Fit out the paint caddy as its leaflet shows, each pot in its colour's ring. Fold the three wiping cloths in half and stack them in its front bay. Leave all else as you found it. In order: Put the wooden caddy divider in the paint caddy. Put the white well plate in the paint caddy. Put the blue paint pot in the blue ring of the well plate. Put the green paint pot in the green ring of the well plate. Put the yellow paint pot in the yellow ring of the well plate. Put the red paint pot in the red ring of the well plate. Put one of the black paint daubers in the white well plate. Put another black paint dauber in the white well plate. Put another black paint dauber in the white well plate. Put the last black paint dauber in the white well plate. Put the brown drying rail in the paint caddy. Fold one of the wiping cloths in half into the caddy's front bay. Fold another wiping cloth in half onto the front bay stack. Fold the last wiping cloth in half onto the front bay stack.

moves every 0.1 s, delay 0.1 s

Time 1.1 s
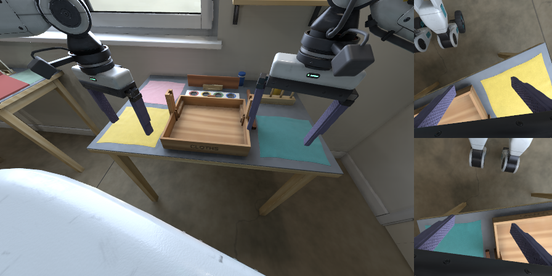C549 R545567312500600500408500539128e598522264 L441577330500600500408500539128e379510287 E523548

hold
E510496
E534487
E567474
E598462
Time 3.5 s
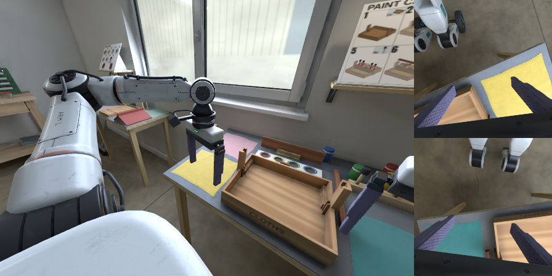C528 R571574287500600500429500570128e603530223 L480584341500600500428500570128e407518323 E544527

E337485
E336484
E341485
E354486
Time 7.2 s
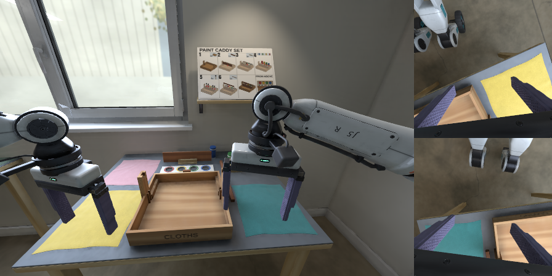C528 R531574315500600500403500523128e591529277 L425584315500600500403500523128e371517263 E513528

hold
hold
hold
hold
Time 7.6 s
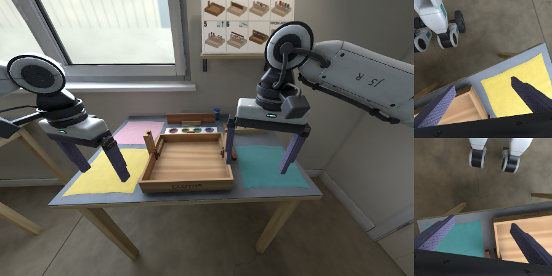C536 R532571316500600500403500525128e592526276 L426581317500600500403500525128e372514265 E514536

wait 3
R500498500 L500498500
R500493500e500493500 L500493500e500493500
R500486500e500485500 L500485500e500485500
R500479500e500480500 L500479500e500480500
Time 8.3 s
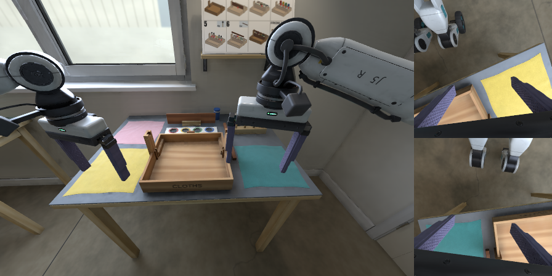C536 R532571316500600500403500525128e592526276 L426580317500600500403500525128e372514265 E514536

R500475500e499477500 L500475500e501478500
R500477500e499478500 L500477500e500479500
R500479499e500480500 L500479500e500479500
R500479500e500480500 L500480500e500479500
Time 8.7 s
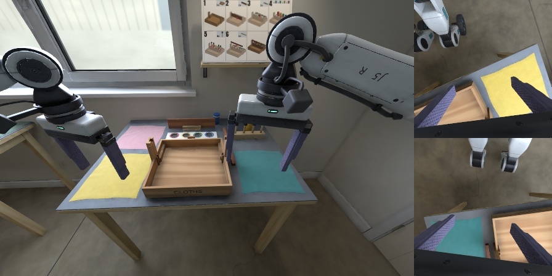C536 R532570316500600500403500525128e592526276 L426579317500600500403500525128e372514265 E514536

R500479500e500479500 L500480500e500479500
R500479500e500479500 L500479500e500479500
R500480500e500480500 L500480500e500479500
R500482500e500480500 L500481500e500480500
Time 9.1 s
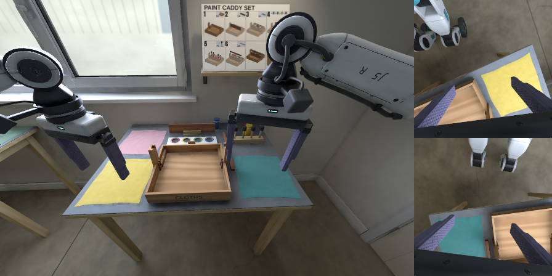C536 R532569316500600500403500525128e592526277 L426579317500600500403500525128e372514265 E514536

R500486500e501483500 L500485500e499482501
R500492500e501489500 L500492500e499489501
hold
hold
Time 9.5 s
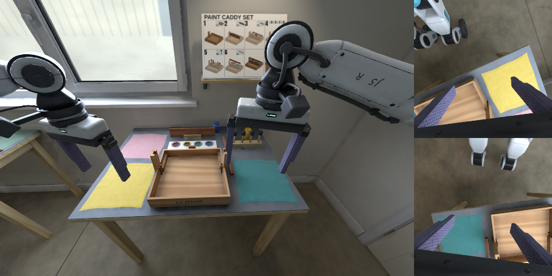C536 R532572316500600500403500525128e592527277 L426581317500600500403500525128e372515265 E514536

hold
hold
R501499499500501500500
R506500497500504500500e507494495
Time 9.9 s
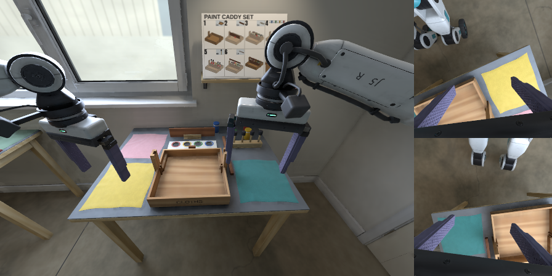C536 R532571315500600500403500525128e592526276 L426581317500600500403500525128e372515265 E514536

R512501494500508500500e513489490
R518501491500512500500e519487485
R522500489500515500500e521488483
R523500488500516500500e522492482
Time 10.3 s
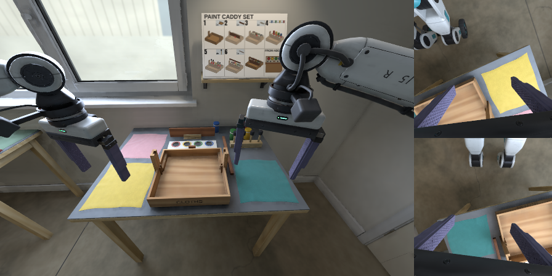C536 R540572312500600500409500542128e600521270 L426581317500600500403500525128e372514265 E514536

R523501488500516500500
R523502489499516500500
R523502489499516500500
R524501489500516500500
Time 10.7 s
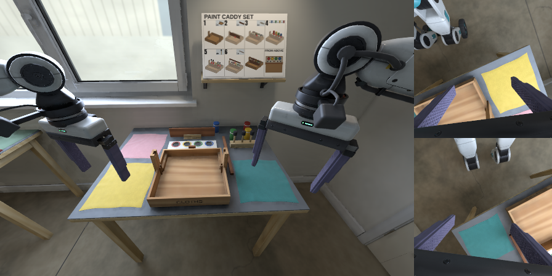C536 R550572307500600500423500563128e609521263 L426581317500600500403500525128e372514265 E514536

R524501488500516500500
R523501488500516500500
R523501489499516500500
R523501489499516500500
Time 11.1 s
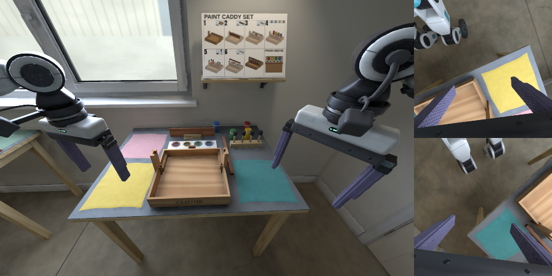C536 R560573301500600500441500581128e617523254 L426581317500600500403500525128e372515265 E514536

R523501488500516500500
R524501488500516500500
R524501489499516499500
R523501489499516499500
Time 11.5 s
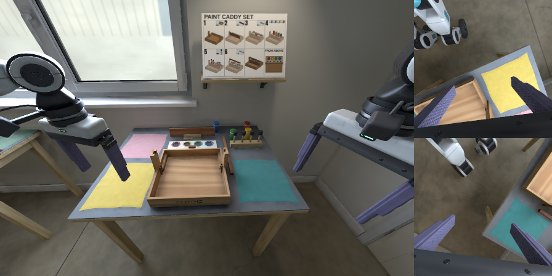C536 R571574296500600500463500593128e623524245 L426581317500600500403500525128e372515265 E514536

R523501489500516500500
R523502488500516500500
R523502488500516500500e509501478
R523501489500516500500
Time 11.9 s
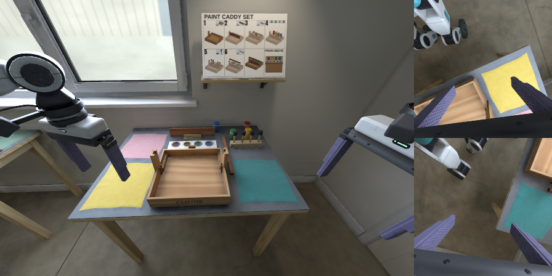C536 R581574291500600500487500599128e628526235 L426581317500600500403500525128e372515265 E514536

R523501489500516500500
R524501488499516499500
R524501488499516499500
R523501489500516500500
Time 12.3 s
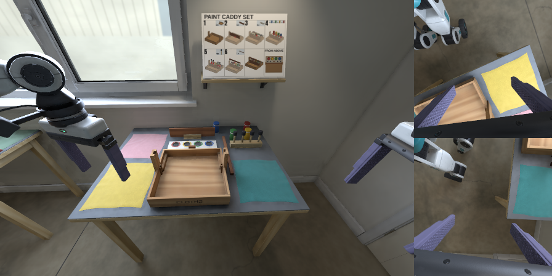C536 R592575286500600500513500599128e631529226 L426581317500600500403500525128e372515265 E514536

R523501489500516500500
R523501489500516500500
R523502489500516500500
R523502488500516500500
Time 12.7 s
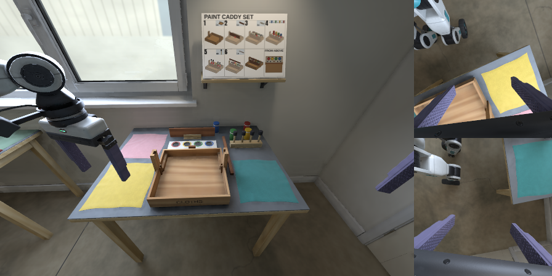C536 R602575281500600500537500593128e633532216 L426581317500600500403500525128e372515265 E514536

R523501488500516499500
R523501489499516499500
R524501489499516500500
R524502489500515500500
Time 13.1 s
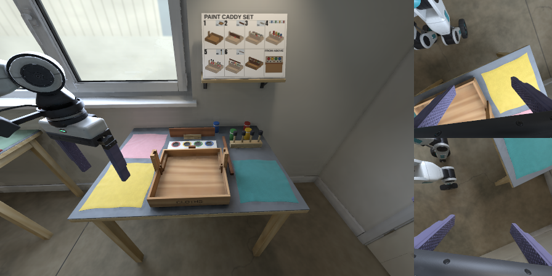C536 R612576275500600500559500581128e634534208 L426581317500600500403500525128e372515265 E514536

R523501488500516500500
R523501488500516499500
R522501489500515499500
R517501492500512500500
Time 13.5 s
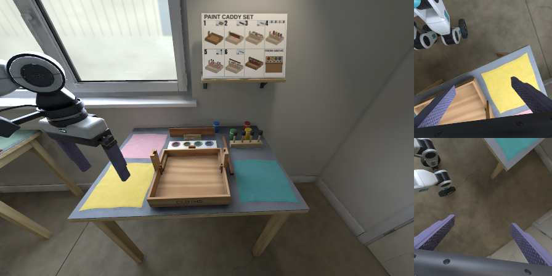C536 R623577270500600500577500564128e634537201 L426581317500600500403500525128e372515265 E514536

R511501495500508500500
R506500497
R502500499
hold
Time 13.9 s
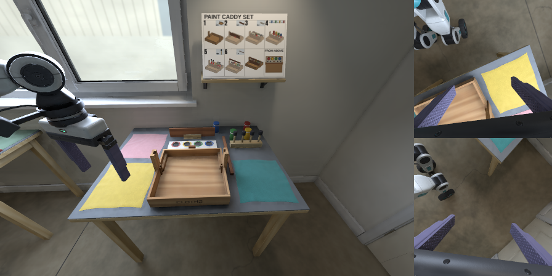C536 R626577269500600500581500558128e633537199 L426581317500600500403500525128e372514265 E514536

hold
B501500502
B504500509
B507500518
B511500528
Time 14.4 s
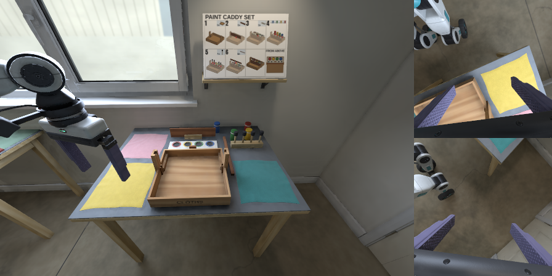C536 R626577269500600500581500558128e634538201 L426581317500600500403500525128e371514265 E514536

R499500501 B515501537
B519501546
L499501500 B522501554
R500500501 B525501560
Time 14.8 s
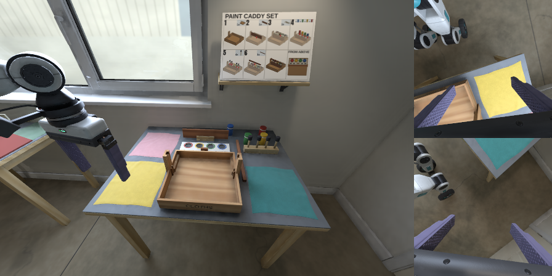C536 R625577269500600500581500559128e634537204 L426581317500600500403500525128e371515264 E514536

R500500501 B527502565
B529502570
L499500500 B530502575
B531502577
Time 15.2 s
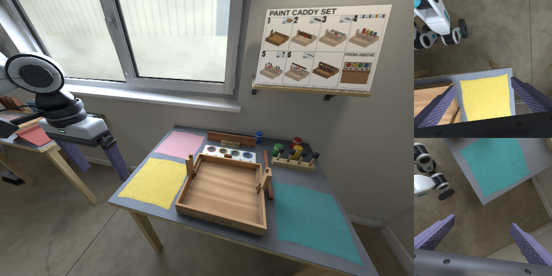C536 R625577269500600500581500559128e634537206 L426581317500600500403500525128e370515263 E514536

B532502578
B532502578
B531503578
B530503575
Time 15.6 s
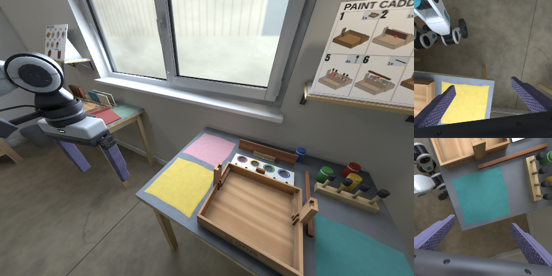C536 R625577269500600500581500559128e634537206 L426581317500600500403500525128e370515263 E514536

R499499500 B529502571
B527501567
B525501562
B522501555
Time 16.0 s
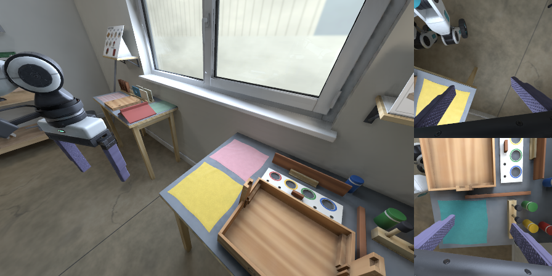C536 R625577269500600500581500559128e634537204 L426581317500600500403500525128e370515263 E514536

R500500499 B519501547
B516501539
L501500500 B512500530
B508500521
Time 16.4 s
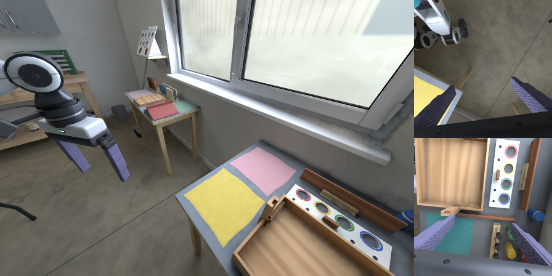C536 R626577269500600500581500558128e634537201 L426581317500600500403500525128e371515264 E514536

B505500511
R500500498
hold
hold
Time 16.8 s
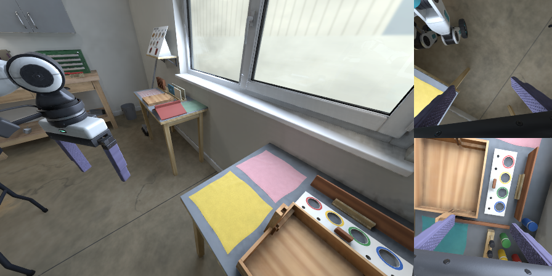C536 R626577269500600500581500558128e633537199 L426581317500600500403500525128e372515265 E514536

hold
L500500501
hold
hold
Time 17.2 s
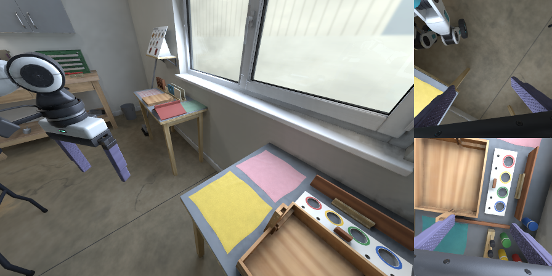C536 R626577269500600500581500559128e634537199 L426581317500600500403500525128e372514265 E514536

E499500
E485504
E458510
E425519
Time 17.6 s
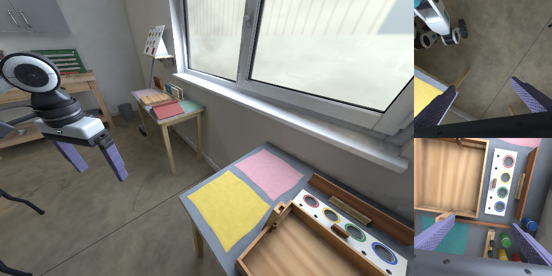C537 R623577277500600500577500564128e635537208 L421581313500600500402500519128e370514257 E510537

E394526
E373532
E366534
E372532
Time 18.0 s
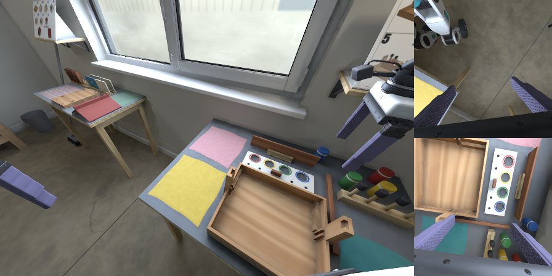C544 R584574332500600500536500593128e628535278 L390578265500600500405500468128e372511192 E481544

E393527
E425519
hold
hold
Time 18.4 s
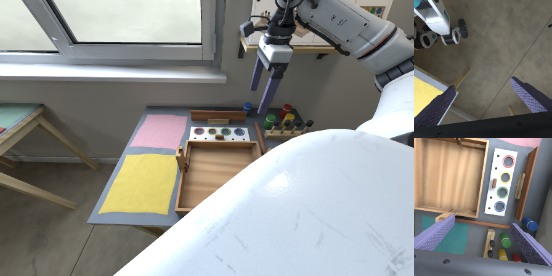C550 R539572357500600500499500600128e601533324 L385576222500600500424500435128e396510148 E459550

hold
hold
hold
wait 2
R492505498
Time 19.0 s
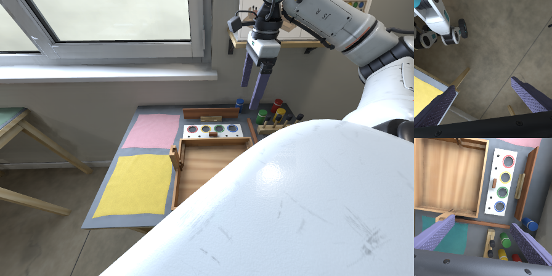C550 R537572358500600500497500600128e599533326 L385576220500600500425500433128e398509146 E458550

R483511496
R475517495
R471519494
R469520494
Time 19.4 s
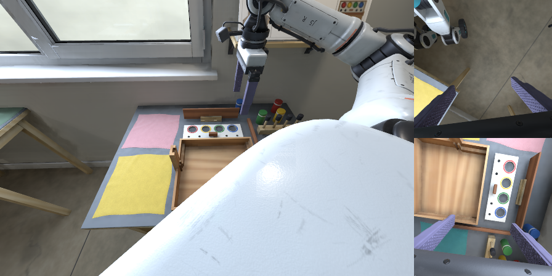C550 R527579356500600500497500600128e594532330 L385576220500600500425500433128e398509146 E458550

R468520496
R468519497500500500500
R467518498500500499500
R467517499
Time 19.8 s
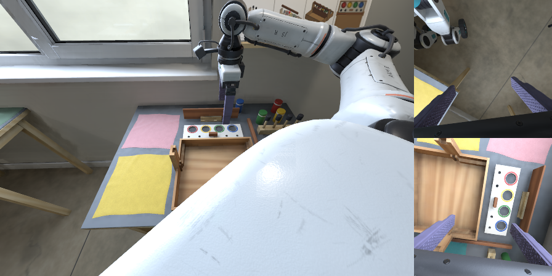C550 R512587354502600500497500600128e583531337 L385576220500600500425500433128e398509146 E458550

R467517499
R467517500500500499500e469499512
R468516501e467499511
R475512501e475500507
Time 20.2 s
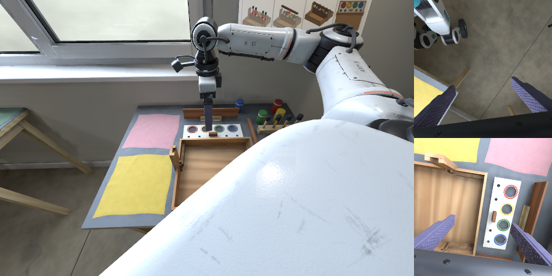C550 R497595355504600499497501600128e569532342 L385576220500600500425500433128e398510146 E458550

R484508500501500500500
R492503500
hold
hold
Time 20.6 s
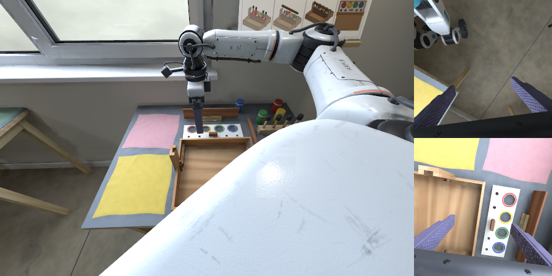C550 R493597355504600500497500600128e565532343 L385576220500600500425500433128e398509146 E458550

R503503505500500499460
R506507512500500497460
R508511517500500495460
R510513521500500494500
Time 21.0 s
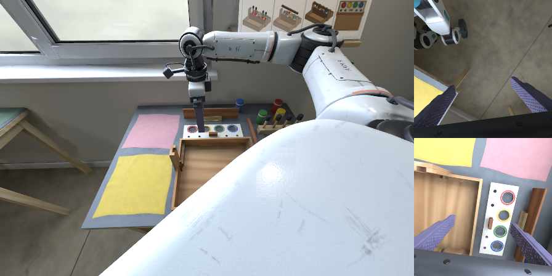C550 R495600359508600500497500600117e563532344 L385576220500600500425500433128e398510146 E458550

R510513522501500494467
R510513522501500494500
R510513522501500493500
R510513522500500493500
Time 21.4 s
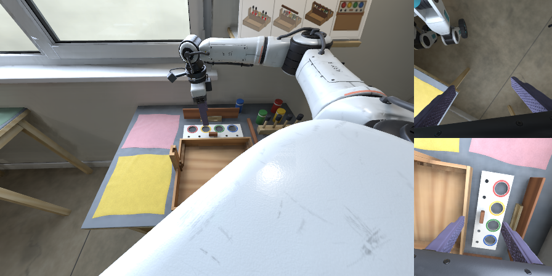C550 R500606369518598500497500600084e559534344 L385576220500600500425500433128e398510146 E458550

R509513522501500494500
R510513523501500494500
R510512523501500495500
R508510524501500495500
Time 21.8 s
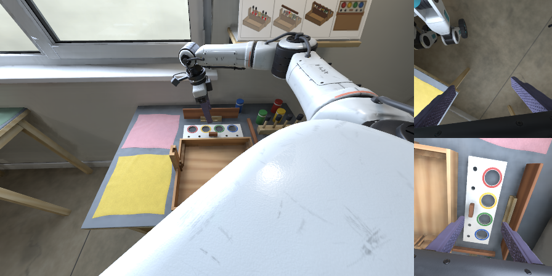C550 R504611379527596500497501600084e553536345 L385576220500600500425500433128e398510146 E458550

R506508525
R505507525501500498500
R504506526
R502507526
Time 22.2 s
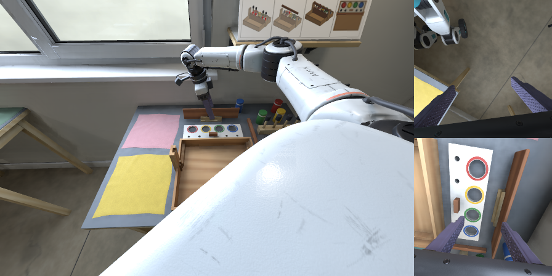C550 R507615390531595500498500600084e545538345 L385576220500600500425500433128e398510146 E458550

R502512523
R501517520
R501521516
R501523511
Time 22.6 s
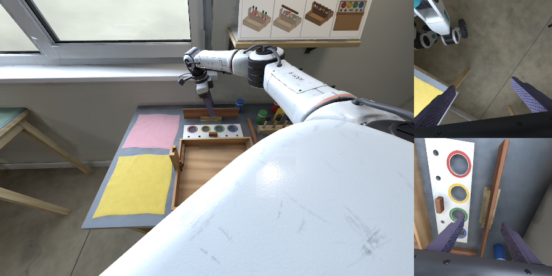C550 R508622399531595500498501600084e536543344 L385576220500600500425500433128e398509146 E458550

R501518506
R500512503
R499506501
R499502500
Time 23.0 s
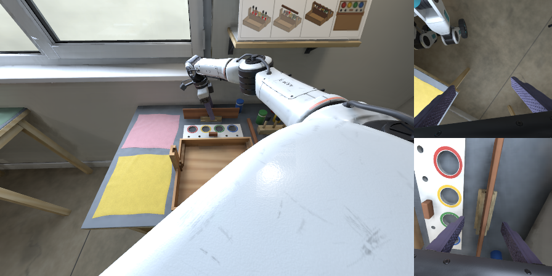C550 R508628401530595501497500600084e533547343 L385576220500600500425500433128e398509146 E458550

R500500500500500500500
hold
hold
R499500500500500500460
